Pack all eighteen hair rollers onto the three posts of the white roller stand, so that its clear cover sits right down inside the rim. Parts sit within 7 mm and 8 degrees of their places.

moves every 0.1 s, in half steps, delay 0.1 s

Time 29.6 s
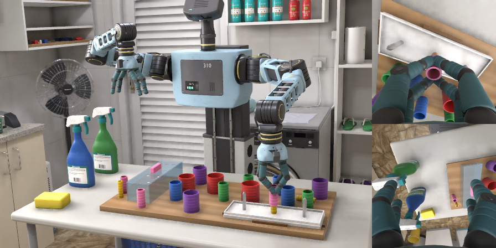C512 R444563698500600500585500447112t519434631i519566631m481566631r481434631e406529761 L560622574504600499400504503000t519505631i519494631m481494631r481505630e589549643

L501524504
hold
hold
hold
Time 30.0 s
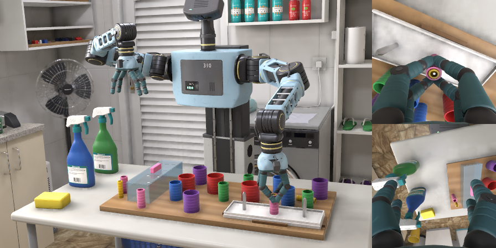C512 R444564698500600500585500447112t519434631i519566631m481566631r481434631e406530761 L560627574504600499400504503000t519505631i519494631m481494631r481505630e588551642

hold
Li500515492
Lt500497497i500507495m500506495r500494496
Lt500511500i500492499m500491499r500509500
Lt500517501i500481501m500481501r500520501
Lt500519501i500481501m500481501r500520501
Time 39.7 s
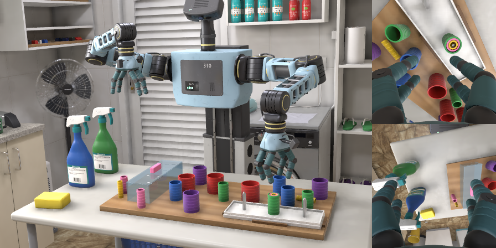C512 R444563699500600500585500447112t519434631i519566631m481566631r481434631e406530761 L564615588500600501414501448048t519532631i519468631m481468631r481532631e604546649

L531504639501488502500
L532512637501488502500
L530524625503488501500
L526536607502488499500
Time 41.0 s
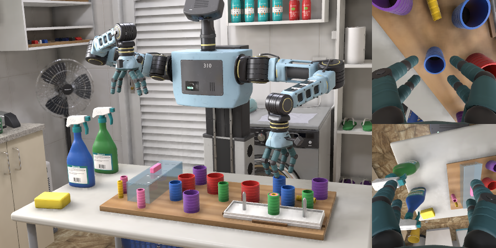C512 R444564699500600500585500447112t519434631i519566631m481566631r481434631e406530761 L573623621500600500421500438048t519532631i519468631m481468631r481532631e628552671

L498530501
L498540501t500495500r500495500
L501538502t500495500i500505500m500505500r500495500
Lt500495500i500505500m500505500r500495500
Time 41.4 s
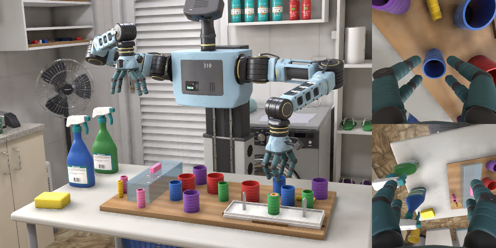C512 R444564698500600500585500447112t519434631i519566631m481566631r481434631e406530761 L573627620500600500421501438039t519527631i519472631m481472631r481527631e627552670

L501512504t500495500i500505500r500495500
Lt500495500i500505500m500504500r500495500
Lt500495500i500505500m500504500r500495500
L499498503t500495500i500505500m500504500r500495500
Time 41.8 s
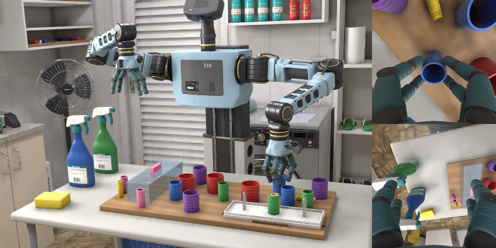C512 R444564699500600500585500447112t519434631i519566631m481566631r481434631e406530761 L573630620500600500421500438027t519521631i519478631m481477631r481522631e627552669

L498494501t500499500i500505500m500501500r500495500
L498482501t500497499i500503499m500503499r500496499
L500464500t500493498i500509497m500510497r500491497
L498436494498496501500t500489496i500515494m500516494r500485494
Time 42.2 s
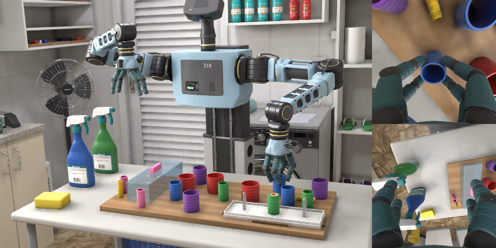C512 R444564698500600500585500447112t519434631i519566631m481566631r481434631e406530761 L573629620500600500421500438023t519519631i519480631m481478631r481519631e627552669

L496412482498494501500i500516494m500517494r500484494
L488402460500492500500m500515495
L482402434500490500500
L476420411502490499500r500485494
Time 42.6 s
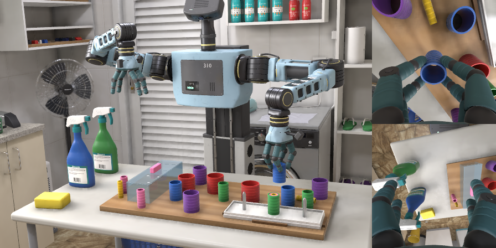C512 R444563699500600500585500447112t519434631i519566631m481566631r481434631e406530761 L572616617500600500423500436019t519517630i519481630m481480630r481518631e627551670

Re500500500 L472438393500490500500e436464425
L468460382500490500500
L468474376497490499500
L469486373497490499500
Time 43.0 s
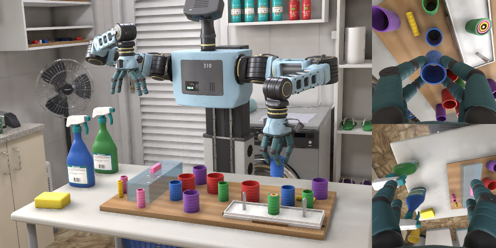C512 R444564698500600500585500447112t519434631i519566631m481566631r481434631e406530761 L567608601500600501427500432019t519517630i519481630m481480630r481518631e619547660

L467498374497490499500
L471508385497490499500
L472514402496490499500
L480518429496492499500
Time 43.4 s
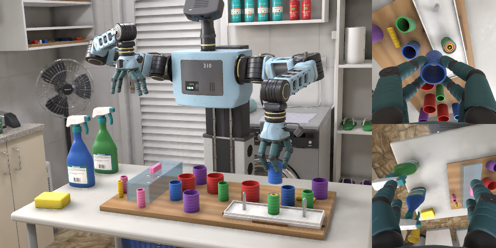C512 R444564698500600500585500447112t519434631i519566631m481566631r481434631e406529761 L562607582500600502430501428019t519517630i519481630m481480630r481518631e602543648

L487520456496492499500
L495514479
L499508492
hold
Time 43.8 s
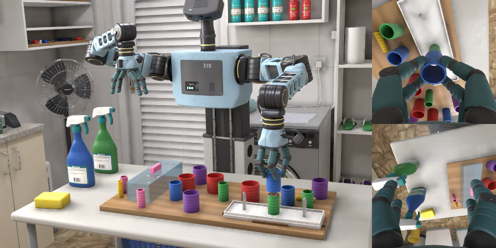C512 R444564698500600500585500447112t519434631i519566631m481566631r481434631e406529761 L560610574500600501433501426019t519517630i519481630m481480630r481518631e592545644

hold
L501500502
L501500502498500501500
hold
hold
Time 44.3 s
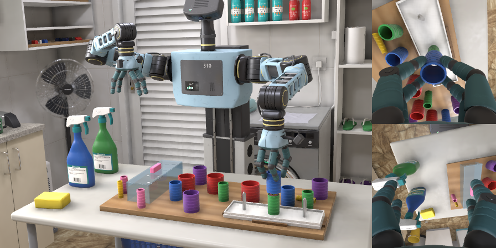C512 R444564698500600500585500447112t519434631i519566631m481566631r481434631e406529761 L560610574500600500433500425019t519517630i519481630m481480630r481518631e591545643

L499504504502500499500
L499510503506500500500
L499518503
L499526503
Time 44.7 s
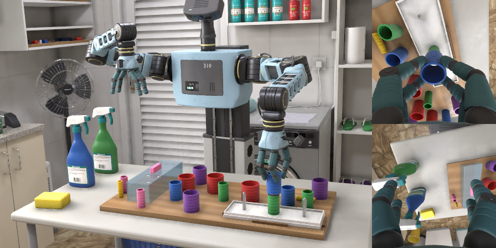C512 R444563699500600500585500447112t519434631i519566631m481566631r481434631e406529761 L560611574500600501433501425019t519517630i519481630m481480630r481518631e591546643

L499540503
L501552504
L501560504
L501564502
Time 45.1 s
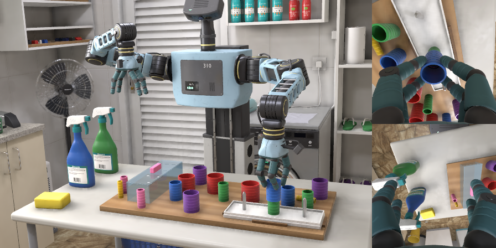C512 R444564699500600500585500447112t519434631i519566631m481566631r481434631e406529761 L560618574500600503433502425019t519517630i519481630m481480630r481518631e589548642

L499554503
L499542503
hold
hold
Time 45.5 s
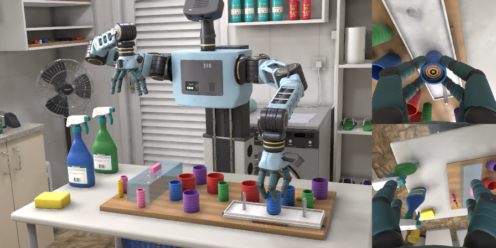C512 R444564698500600500585500447112t519434631i519566631m481566631r481434631e406529761 L560626574500600503433502425019t519517630i519481630m481480630r481518631e586552642

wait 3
Lt500496499i500508498m500507498r500492498
L501494504t500499500i500499500m500499500r500499500
L501484504t500502500i500498500m500498500r500502500
L501472504t500504500i500496500m500496500r500504500
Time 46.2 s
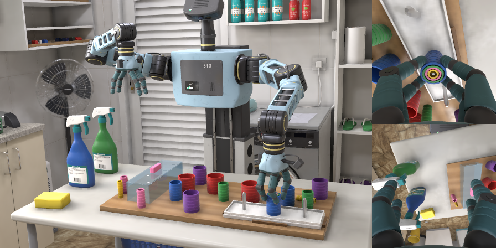C512 R444564698500600500585500447112t519434631i519566631m481566631r481434631e406529761 L560627574500600503433502425021t519517631i519480631m481479630r481518631e586553642

L499452504t500512500i500490500m500490500r500511500
L497440510t499522500i500481500m500480500r500520500
L478438535500498500500t499516500i500486500m500486500r500516500
L456448568500496500500t499508500i500492500m500493500r500509500e548462517
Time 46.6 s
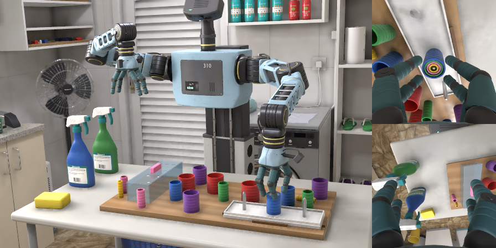C512 R444564698500600500585500447112t519434631i519566631m481566631r481434631e406529761 L560622574500600502433502425042t519529631i519471631m481470631r481528631e588550642

L438464597500494500500t500501500e557464523
L428480616500494500500
L422490624500494500500
L419496627500494500500
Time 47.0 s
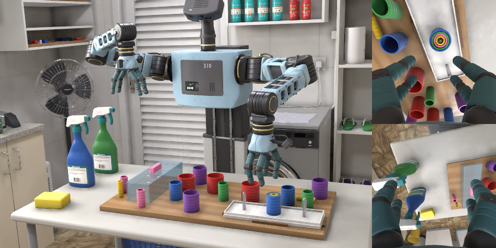C512 R444564699500600500585500447112t519434631i519566631m481566631r481434631e406530761 L553615585500600501435501424058t519537631i519463631m481463631r481537631e597545645

L419498627502492499500
L419498627503492501500
L419498627503492501500
L419500627
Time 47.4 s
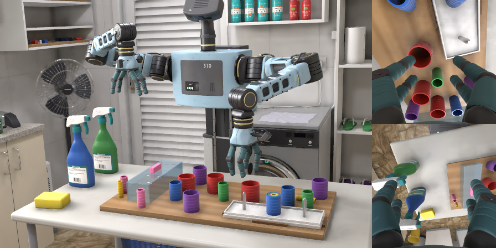C512 R444564699500600500585500447112t519434631i519566631m481566631r481434631e406530761 L541615604501600500438501422058t519537631i519463631m481463631r481537631e601543648

L419500627501494502500e475488489
L419500627501494502500
L419500627500492500500
L419502627
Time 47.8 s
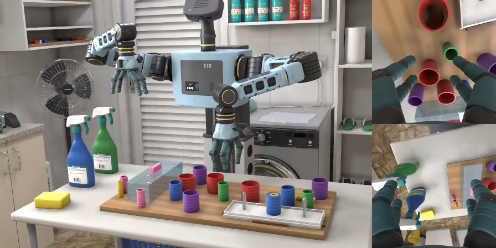C512 R444564699500600500585500447112t519434631i519566631m481566631r481434631e406530761 L529614623500600500441500419058t519537631i519463631m481463631r481537631e599542647

L419506627502492499500
L422514624503494501500
L429526613503492501500
L439538599501494502500
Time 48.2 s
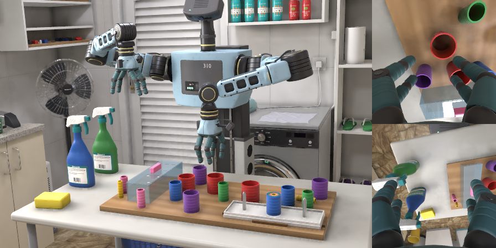C512 R444564699500600500585500447112t519434631i519566631m481566631r481434631e406530761 L517615642501600499444500417058t519537631i519463631m481463631r481537631e590541644

L457542572501494502500
L474540547e454510490
Re499506496 L487530524501496502500
hold
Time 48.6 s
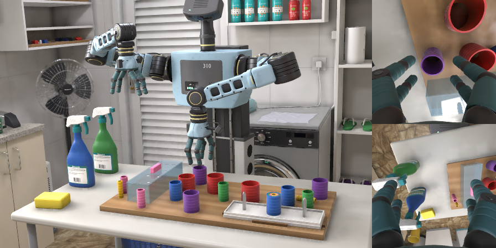C512 R444564699500600500585500447112t519434631i519566631m481566631r481434631e406530761 L509621654501600499446500416058t519537631i519463631m481463631r481537631e580542641

hold
hold
hold
hold
hold
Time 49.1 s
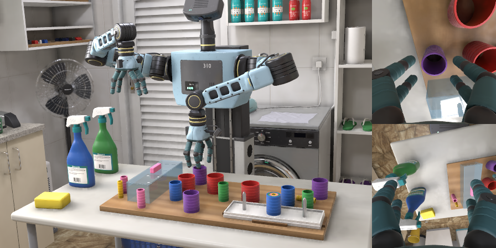C512 R444564699500600500585500447112t519434631i519566631m481566631r481434631e406530761 L508623655500600500447500415058t519537631i519463631m481463631r481537631e579543641

L503498501
hold
L503500501
L503500501
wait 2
L502516499t500495500i500505500m500505500r500495500
L502530499
L502540499t500495500i500505500m500505500r500495500
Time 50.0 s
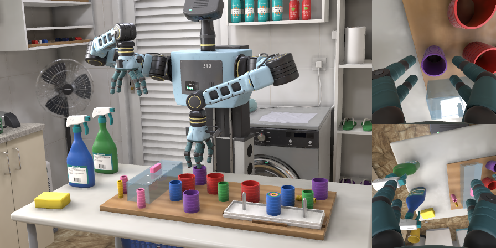C512 R444564699500600500585500447112t519434631i519566631m481566631r481434631e406530761 L509624655500600500447500415054t519535631i519465631m481465631r481535631e579543641

L500536500t500495500i500505500m500505500r500495500
L501524502t500495500i500505500m500505500r500495500
L501512502t500495500i500505500m500505500r500495500
Lt500495500i500505500m500505500r500495500
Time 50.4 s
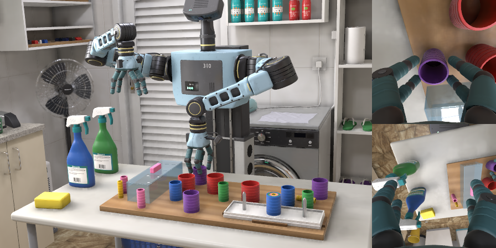C512 R444564699500600500585500447112t519434631i519566631m481566631r481434631e406530761 L508629655500600500448500415042t519529631i519470631m481470631r481530631e578545641

Lt500495500i500505500m500505500r500495500
Lt500495500i500505500m500505500r500494500
L501496502t500498500i500505500m500500501r500494500
L503480501t500498499i500504499m500503499r500496499
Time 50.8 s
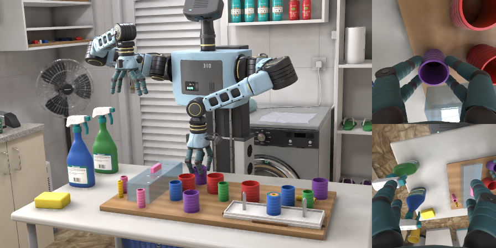C512 R444564699500600500585500447112t519434631i519566631m481566631r481434631e406530761 L508630655500600500447500415033t519524631i519475631m481474631r481525632e578546641

L504460499t500494498i500510497m500511497r500490497
L509426489500498500500t500490497i500516495m500518495r500485495e523466507
L519402475500496500500t500489497i500517495m500518495r500483495e540456512
L536394450500494500500t500490497r500484495
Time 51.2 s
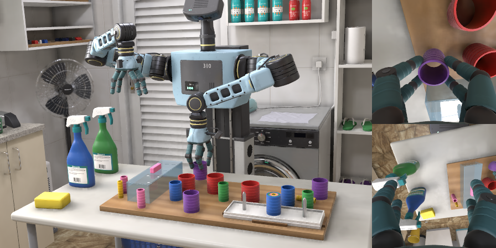C512 R444564699500600500585500447112t519434631i519566631m481566631r481434631e406530761 L509623654500600500448499415031t519523631i519476631m481475631r481524631e580544641

L554402424m500516495
L569424400502494499500
L580446383502494499500
L586470375501492497500
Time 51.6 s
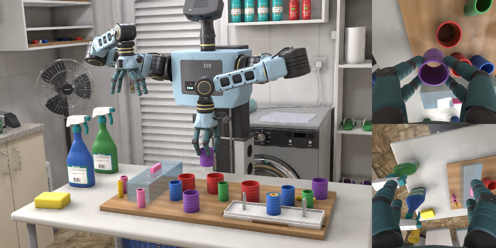C512 R444564699500600500585500447112t519434631i519566631m481566631r481434631e406530761 L516609642499600500450500413030t519523630i519476631m481475631r481524631e590539644

L589484370499492498500
L592494369499492498500
L592498369497494499500e533506516
L594498368497494499500
